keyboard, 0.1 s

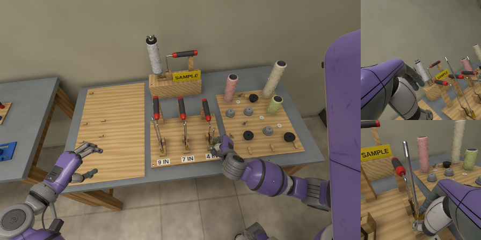R 100 794 381, -51 79 35, 56 0 83, 4, tips 16 32 124, 16 58 125, 6 45 63, -10 43 56. L -299 549 215, 31 81 50, -20 57 -79, 51, tips 15 -14 124, 24 -80 125, 6 -79 125, -10 -40 66. Base. Camera 861, -5 84 55, 100 6 0

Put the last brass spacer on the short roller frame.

R> w1 x1 thumb 0 -4 1 index 0 4 1
